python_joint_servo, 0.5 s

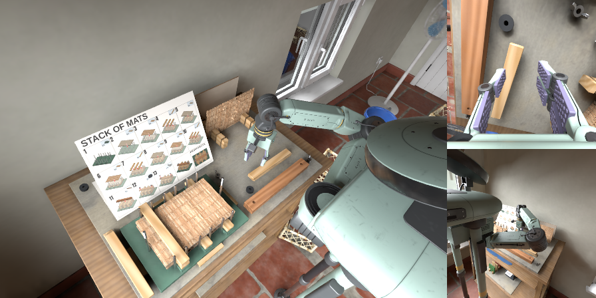R joints 83 105 -64 132 -62 100 -53, 528 -79 117, -2 -3 -100, 96 29 -2, 50. Torso joints 619. Base. Camera 191 493 891, 43 -49 -76, -66 -75 11
arm.servo_j([1.455, 1.827, -1.121, 2.296, -1.082, 1.752, -0.929])
arm.gripper.move(0.050)
torso.move(0.619)
base.move(0.000, 0.000, 0.000)

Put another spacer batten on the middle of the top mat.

arm.servo_j([1.737, 1.789, -1.223, 2.322, -1.172, 1.667, -0.915])
